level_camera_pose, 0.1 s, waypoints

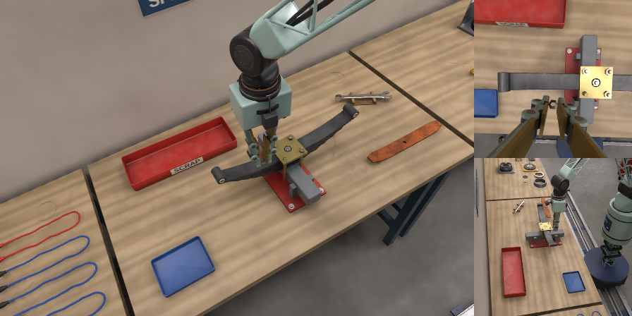R 1 724 557, -2 100 -1, 93 2 37, 18. Base. Camera 960, -7 79 61, 100 9 0
R500681389498600499593502537018 B500500500

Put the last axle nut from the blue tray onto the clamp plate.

R513686397500600500593500538000
